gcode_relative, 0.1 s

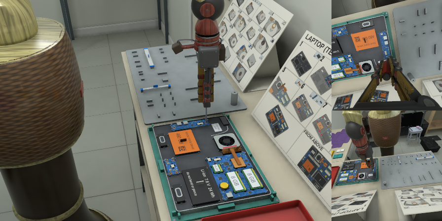R 569 -111 957, 1 1 -100, 7 100 1, 16. Camera 384 -1005 1539, 6 82 -56, 99 -10 -5

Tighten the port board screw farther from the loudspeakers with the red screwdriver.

G91 G1 X0.6 Y0.3 Z-0.1 A0.0 B0.0 C-11.4 S0.0
